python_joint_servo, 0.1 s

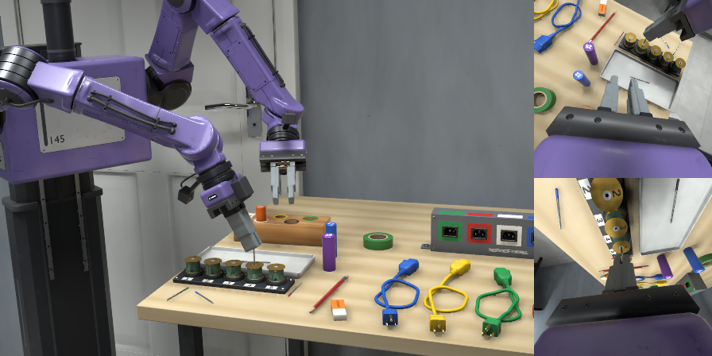R joints 109 -6 52 66 99 47 -158, 613 108 861, 38 25 -89, -55 84 0, 3. L joints 146 -8 -21 123 117 -58 59, 522 252 902, 55 -44 -71, -62 -78 0, 20. Torso joints 680. Camera 1689 -613 1298, -79 56 -24, 59 81 -4
right.servo_j([1.910, -0.109, 0.905, 1.158, 1.721, 0.828, -2.764])
right.gripper.move(0.003)
left.servo_j([2.556, -0.131, -0.364, 2.141, 2.042, -1.012, 1.028])
left.gripper.move(0.020)
torso.move(0.680)

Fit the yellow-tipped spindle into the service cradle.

right.servo_j([1.946, -0.100, 0.920, 1.166, 1.742, 0.857, -2.791])
right.gripper.move(0.006)
left.servo_j([2.555, -0.131, -0.364, 2.141, 2.043, -1.012, 1.027])
